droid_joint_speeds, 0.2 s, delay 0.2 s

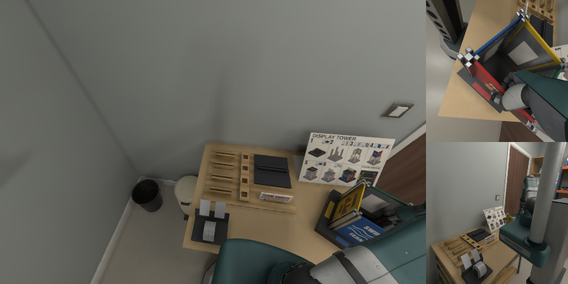R joints 50 55 75 50 -120, 414 -487 203, -21 -56 -80, 28 75 -60, 0, tips 29 62 112, 23 72 91, 5 75 96. Torso joints 789. Base. Head 18 50. Camera 14 196 937, 61 20 -77, 30 -95 0

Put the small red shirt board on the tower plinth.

[0.00, 0.01, 0.00, 0.00, 0.00, 1.00, 0.000, 0.000, 0.000, 0.000, 0.000, 0.000, 0.000, 0.000, 0.000, 0.000, 0.000, 0.000, 0.00, 0.00, 0.00]
